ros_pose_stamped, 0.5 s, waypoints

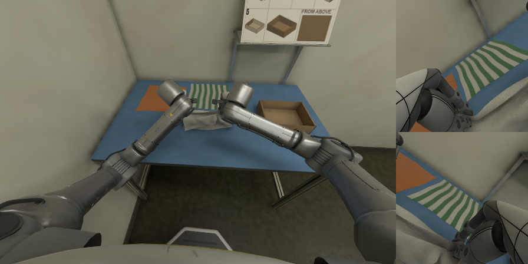R 704 -67 907, 9 8 -99, 99 7 10, 0, tips 17 43 134, 26 55 136, 2 54 135, -11 49 130. L 703 126 910, 11 -2 -99, -99 -1 -11, 0, tips 17 -40 133, 26 -52 135, 5 -49 134, -11 -51 132. Base. Head 5 50. Camera 133 7 1415, 64 6 -77, 9 -100 0
right_pose: {position: {x: 0.7041, y: -0.0668, z: 0.9075}, orientation: {x: 0.680, y: 0.731, z: 0.060, w: 0.008}}
right_gripper: {position: 0.0000}
right_thumb: {thumb_x: 0.0173, thumb_y: 0.0432, thumb_z: 0.1343}
right_index: {index_x: 0.0263, index_y: 0.0548, index_z: 0.1360}
right_middle: {middle_x: 0.0020, middle_y: 0.0537, middle_z: 0.1354}
right_ring: {ring_x: -0.0112, ring_y: 0.0489, ring_z: 0.1305}
left_pose: {position: {x: 0.7032, y: 0.1257, z: 0.9100}, orientation: {x: -0.708, y: 0.704, z: -0.048, w: 0.032}}
left_gripper: {position: 0.0000}
left_thumb: {thumb_x: 0.0169, thumb_y: -0.0402, thumb_z: 0.1332}
left_index: {index_x: 0.0257, index_y: -0.0517, index_z: 0.1349}
left_middle: {middle_x: 0.0052, middle_y: -0.0489, middle_z: 0.1344}
left_ring: {ring_x: -0.0115, ring_y: -0.0514, ring_z: 0.1316}
base: {forward: 0.0000, left: 0.0000, turn_left: 0.000}
head: {pan: 0.086, tilt: 0.871}

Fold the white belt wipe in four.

right_pose: {position: {x: 0.6593, y: -0.0716, z: 0.9577}, orientation: {x: 0.686, y: 0.723, z: 0.076, w: 0.026}}
right_thumb: {thumb_x: 0.0226, thumb_y: 0.0812, thumb_z: 0.1136}
right_index: {index_x: 0.0179, index_y: 0.0304, index_z: 0.1231}
right_middle: {middle_x: 0.0056, middle_y: 0.0417, middle_z: 0.1288}
right_ring: {ring_x: -0.0110, ring_y: 0.0511, ring_z: 0.1317}
left_pose: {position: {x: 0.6578, y: 0.1213, z: 0.9592}, orientation: {x: -0.705, y: 0.705, z: -0.064, w: 0.044}}
left_thumb: {thumb_x: 0.0209, thumb_y: -0.0742, thumb_z: 0.1162}
left_index: {index_x: 0.0181, index_y: -0.0303, index_z: 0.1235}
left_middle: {middle_x: 0.0054, middle_y: -0.0394, middle_z: 0.1288}
left_ring: {ring_x: -0.0115, ring_y: -0.0515, ring_z: 0.1317}
base: {forward: 0.0000, left: -0.0001, turn_left: 0.000}
